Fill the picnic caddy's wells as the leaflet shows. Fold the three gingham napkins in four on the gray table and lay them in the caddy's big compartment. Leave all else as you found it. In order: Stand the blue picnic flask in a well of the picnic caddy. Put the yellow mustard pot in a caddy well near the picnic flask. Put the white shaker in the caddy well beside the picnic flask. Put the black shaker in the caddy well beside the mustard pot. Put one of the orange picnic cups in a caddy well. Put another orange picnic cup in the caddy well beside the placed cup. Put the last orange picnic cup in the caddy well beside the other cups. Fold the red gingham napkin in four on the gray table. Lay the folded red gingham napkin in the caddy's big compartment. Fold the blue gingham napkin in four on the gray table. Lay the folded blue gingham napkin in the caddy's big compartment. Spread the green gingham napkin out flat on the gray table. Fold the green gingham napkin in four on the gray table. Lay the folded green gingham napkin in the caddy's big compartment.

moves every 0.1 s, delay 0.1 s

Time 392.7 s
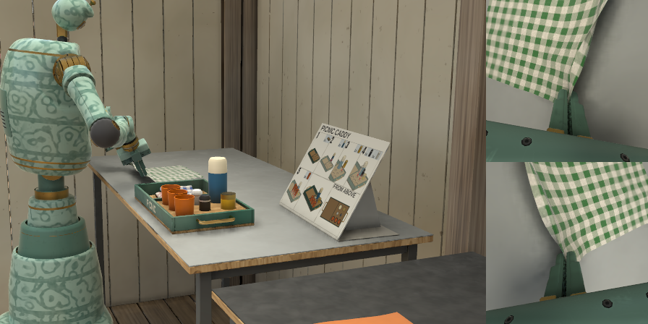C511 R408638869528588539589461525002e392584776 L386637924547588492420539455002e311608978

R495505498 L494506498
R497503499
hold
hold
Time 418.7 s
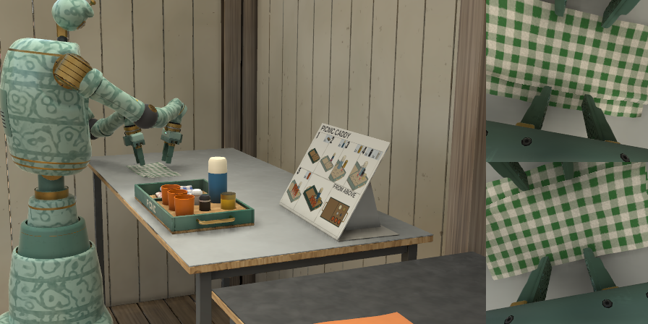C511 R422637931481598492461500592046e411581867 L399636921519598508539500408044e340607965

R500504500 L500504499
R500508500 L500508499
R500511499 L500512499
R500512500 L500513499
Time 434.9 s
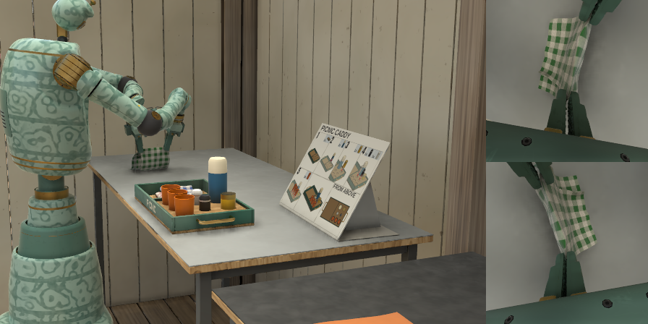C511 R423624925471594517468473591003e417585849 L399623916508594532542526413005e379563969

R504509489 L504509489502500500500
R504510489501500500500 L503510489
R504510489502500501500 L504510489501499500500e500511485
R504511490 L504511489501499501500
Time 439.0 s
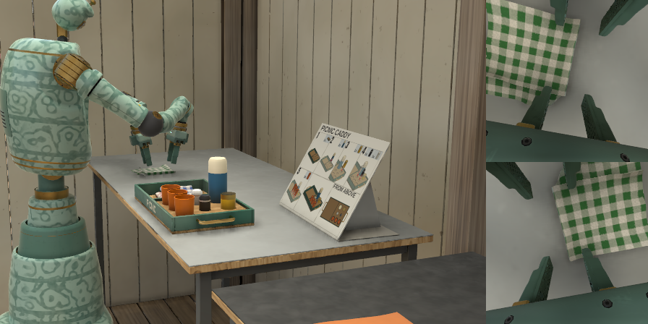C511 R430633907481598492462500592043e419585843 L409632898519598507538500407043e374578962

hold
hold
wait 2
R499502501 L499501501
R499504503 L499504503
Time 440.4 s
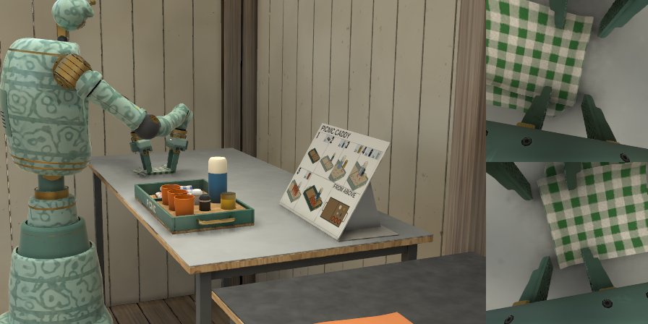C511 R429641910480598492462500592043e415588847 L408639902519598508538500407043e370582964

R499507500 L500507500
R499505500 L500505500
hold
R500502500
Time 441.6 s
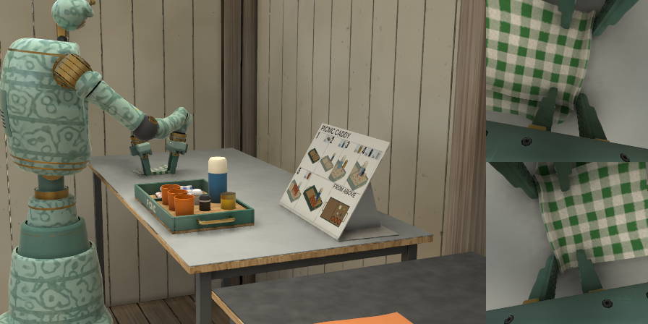C511 R429644911480598492462500592028e414590849 L408643903519598508538500408028e369584965

R498502503 L498502504
R498502502500501500494 L498502504500500500493
R498502503 L498502504
R498502503500500500494 L498502504500500500494
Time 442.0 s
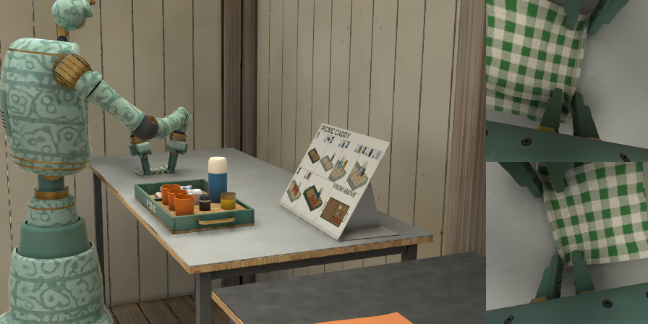C511 R429644913480598492462500593016e413589850 L407643904519598508538500407016e368584966

R498501503 L498502504
R499501503499500500497 L498502503500500500496
R499501503 L498502503
R499501502500500499495 L498502503
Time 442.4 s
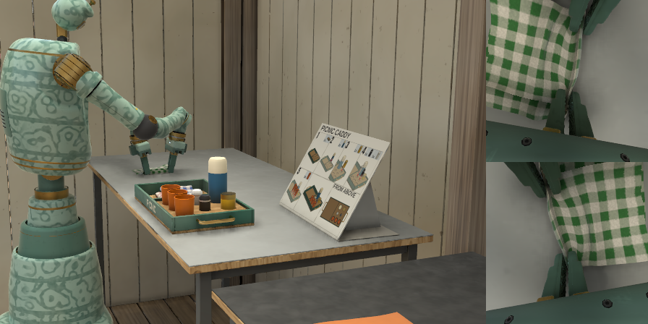C511 R428644914480598492462500592006e413589851 L407643905520598508538500407008e368584967

R499501502 L498502503
L498502502
R500501501
hold
hold
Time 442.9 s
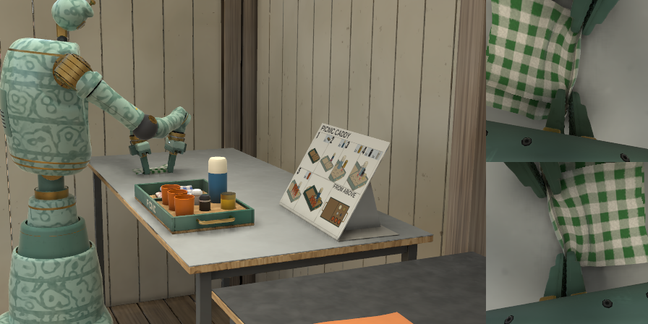C511 R428644915481598492462500592003e413589852 L407643906520598508538500407008e367584968

R500499501 L498499501
R500495501501501501500 L498496502501500501500
R500490501502501501500 L499491502502499502500
R500485501503500501500 L499486501502499502500
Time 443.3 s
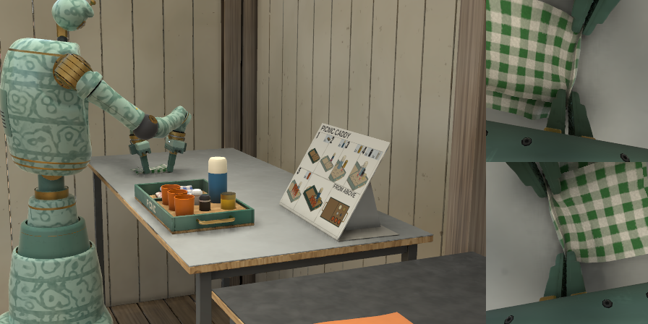C511 R427643915480598493463499593003e413589852 L407641907519598509538501407006e368584968

R500482501503500501500 L499483501503499501495
R499481502503501501500 L499481501503500501500
R499483502503501501500 L498483501503500501500
R499484501 L499484501503499501500
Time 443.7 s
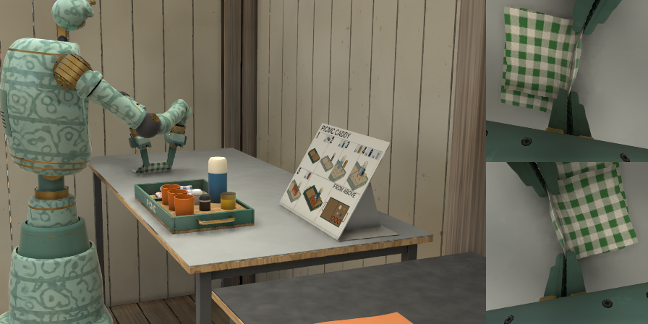C511 R427635916479598498463494593003e415587849 L406634907517598513539505408004e371579968

R500487501502500501500 L499488501502499501500
R500492501 L499492501
R499496501 L499496501501500501500
hold
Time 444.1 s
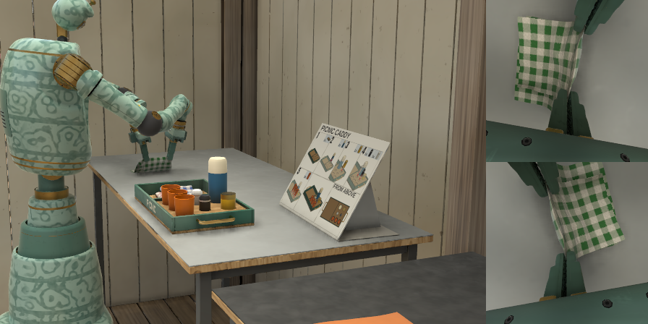C511 R427631916477597500463492593003e417585848 L406630908516597515539508408004e374575968

hold
hold
R500500500
hold
L499500499
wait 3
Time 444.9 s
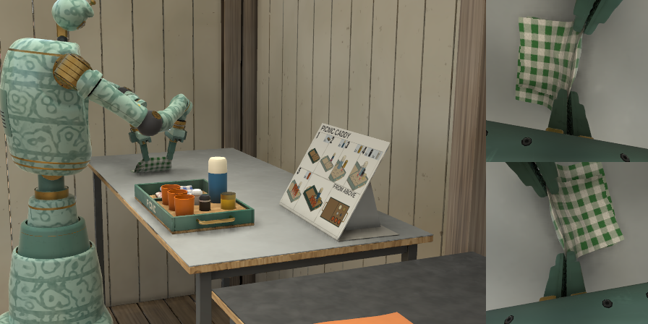C511 R427631916477597500463492593003e417585848 L406630907516597516539509409004e374574967

R500496500e499502500 L499496500
R500491501501501500500 L498492501
R499486501502501501500 L498486502502500501500
R499480502 L499481502e507485499
R499476501502500501500 L499477501502499501500e508482499
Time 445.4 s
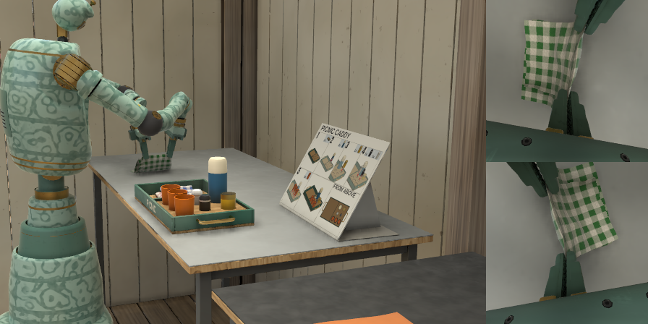C511 R427628917477597501465490593003e418585848 L406627908516597517539509409004e376572968

R499475501502500501500 L498475502502499501500e509479499
R499475501502500500500 L499475502502499501500e509477499
R499476501501500500500 L499476501502500501500e507478499
R500476499501501500500 L499477500501501501500e506480500
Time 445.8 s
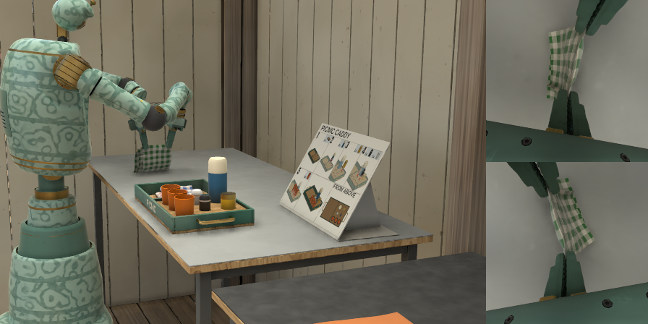C511 R427616917476597505465487593003e422578847 L405615909514597520540513409004e380561968

R500477497500503500500 L500477499500503500500e505482501
R501477494500505501500 L501477499500505500500e504484501
R502477492500507501500 L501477499500507500500
R503478491500509500500 L501478498500509500500
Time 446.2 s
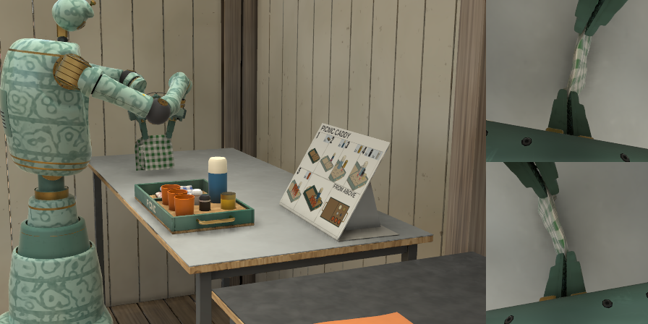C511 R427608916476597506469487594003e426574845 L405607909515597520536513408004e381555968

R503480490500510500500 L501480497500510500500
R503483489500511500500 L501484497500511500500
R503487489500511500500 L502487497500511500500
R504491488500511500500 L502491497500511500500
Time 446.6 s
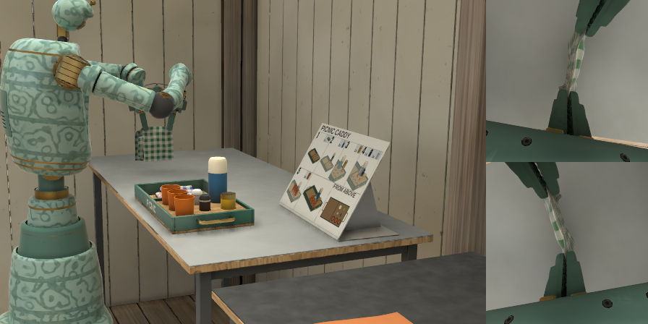C511 R428599912477597510483486598003e429568839 L406598908518597517523513403004e382550969

R503494488500512501500 L502494497500512500500e499506499
R503495486499513501500 L503495497500513500500e498510500
R503495485499513500500 L504495496499514500500e498511500
R503495484499514500500 L504496496499515500500e498512500
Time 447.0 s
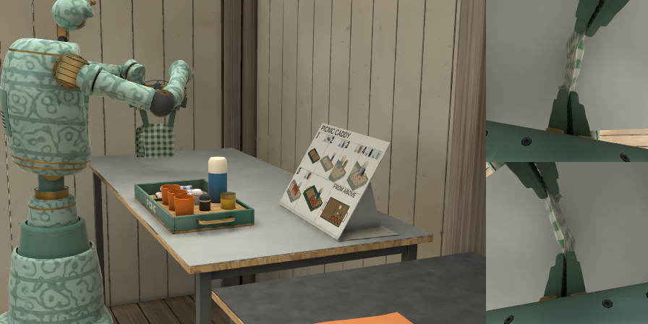C511 R430597907479597513501487599003e430565832 L407595906520597514505513401004e381552969

R503496483499515500500 L504497496499515500500
R503497483498515501500 L505497495499516500500
R503498483498515501500 L506498495499516500500
R503499484499515500500 L506499496499516500500
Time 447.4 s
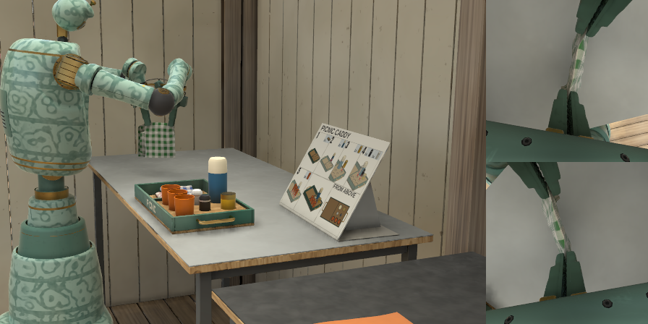C511 R432595900482597516522488597003e431563823 L409594905522597507483511402004e380557969

R503499484499515500500 L506499496499515500500e496517497
R502499484499515501500 L506499495499515500500
R501499485499515501500e496500483 L506499495499516500500
R501500485499515500500 L507500495499516500500
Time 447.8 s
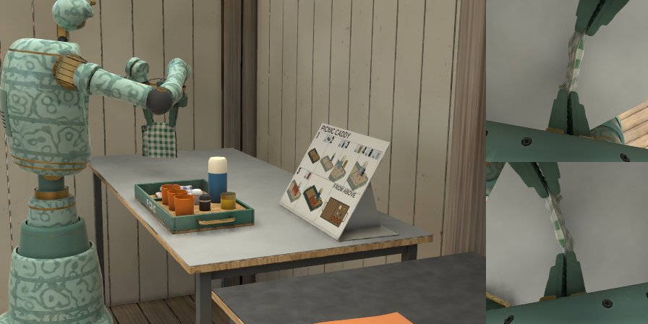C511 R433594893485597518544490589003e430562815 L412594903523597501460510409004e379563968

R502500484499515500500 L508500495499515499500
R502500484499516500500 L509500494499515499500
R501499485499515500500 L509499494499516499500e497515490
R501499486499515500500 L509499495499516500500
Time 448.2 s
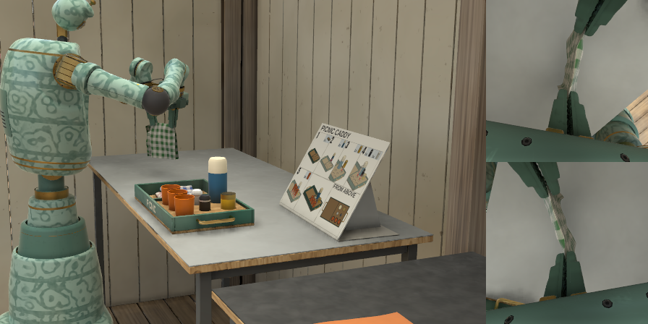C511 R434595886490597520563491577003e428561807 L416594901522597494441509420004e378569965

R501500487499514500500 L509500495500514500500e499506493
R500500488499513500500 L508500495500513499500e501500497
R499500490500512500500 L507499496499512499500
R499500491500511500500 L507499497499511500500
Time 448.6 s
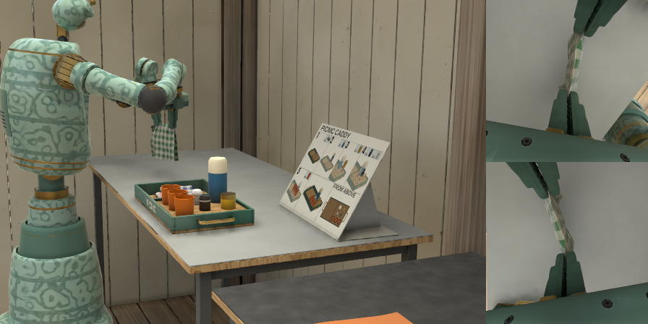C511 R434595880494598520578492563003e427559801 L420594898520597489425508435004e377572962

R499500492499511500500 L506500497500511500500
R499500493499511500500 L506501497500511499500
R499500493499510499500 L506501497500511499500
R499501494499509499500 L505501497500509500500
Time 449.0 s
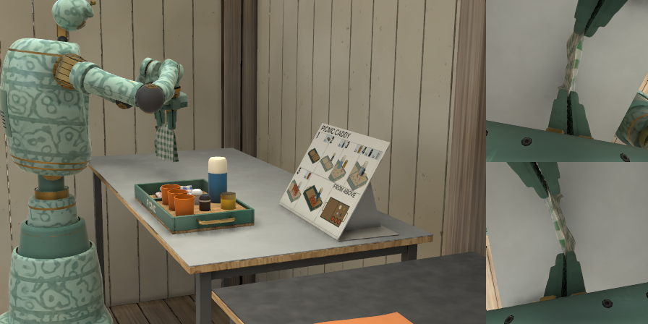C511 R434595877498598520587492549003e425558797 L423594897519597485415508448003e377574959

R499501495500508500500 L504500497500508500500
R499500496500506500500 L503500498500506500500
R499500497500504500500 L502500499500504499500
hold
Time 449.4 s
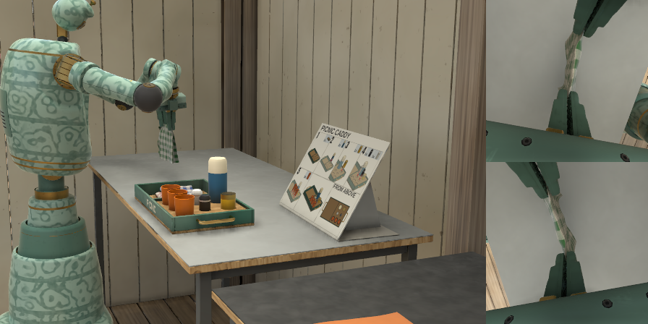C511 R434595875501598520592492538003e424557794 L425594896516597483409508459003e377575957

R499500500500501500500 L500500500500501500500
hold
hold
L499499500
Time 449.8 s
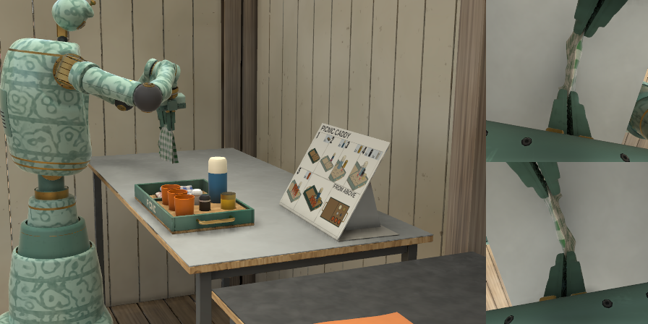C511 R434595874501598520593492536003e424557794 L425594896516597483408508461003e377575957

hold
hold
hold
hold
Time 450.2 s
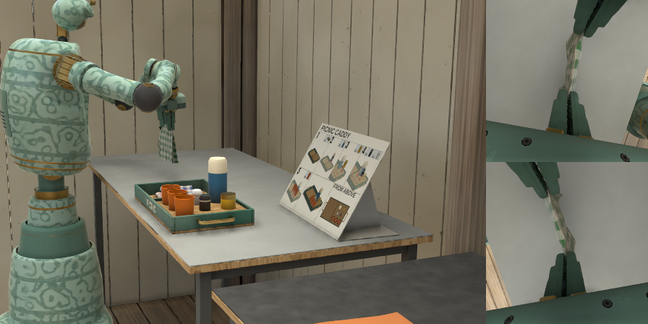C511 R434595874501598520593492536003e424557794 L425594896516597483409508461003e377575957

hold
hold
hold
B500499500
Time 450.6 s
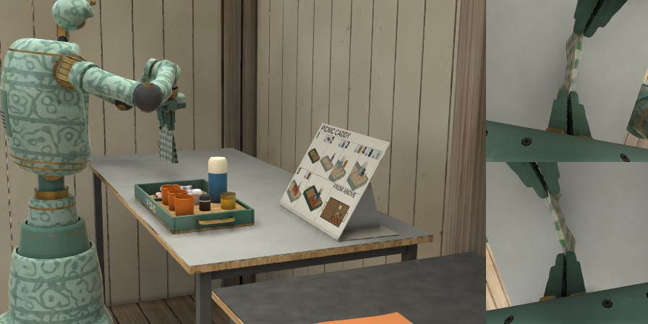C511 R434595874501598520593492536003e424557794 L425594896516597483409508460003e377575957

B500496500
B500489500
B500482500
B500475500
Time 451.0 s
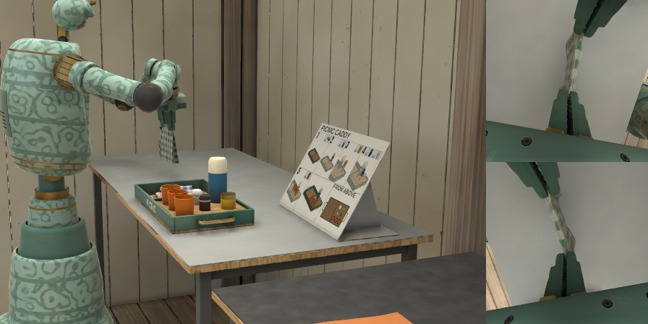C511 R435595872501598519593492536003e425557792 L426594894517597482409508460003e378575955

B500469499
B500464499
B500459499
B499454499
